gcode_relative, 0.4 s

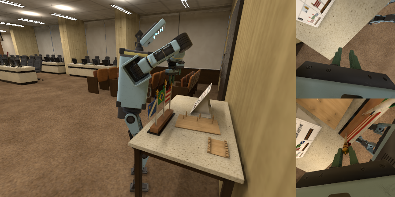R 293 0 323, 1 0 -100, -89 -45 -1, 20. L 450 356 351, 0 0 -100, -100 -3 0, 24. Base. Camera 5 -1234 568, 6 95 -31, 100 -6 2

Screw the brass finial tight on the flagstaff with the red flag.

T1 G91 G1 X0.0 Y0.0 Z0.0 A0.0 B0.1 C-0.5 S34.8
